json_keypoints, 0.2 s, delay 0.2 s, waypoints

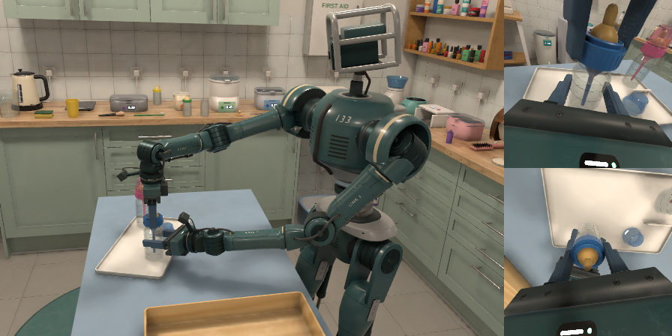R 604 -182 137, 1 0 -100, -33 -95 0, 56. L 605 -184 70, 62 -76 -17, -78 -63 0, 57. Base. Camera 990 1018 774, -48 -80 -35, -86 50 4
{"right": {"points": [602.9, -182.4, 257.2, 616.1, -146.3, 137.4, 591.3, -217.9, 137.1]}, "left": {"points": [530.7, -92.1, 90.6, 575.6, -208.1, 70.3, 635.2, -159.5, 70.1]}, "base": [0.0, 0.0, 0.000]}

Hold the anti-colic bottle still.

{"right": {"points": [602.9, -182.6, 253.6, 638.4, -170.7, 133.8, 568.5, -193.1, 133.4]}, "left": {"points": [529.6, -93.6, 90.2, 578.4, -206.9, 70.0, 632.1, -162.1, 69.9]}, "base": [-0.6, 0.2, 0.000]}
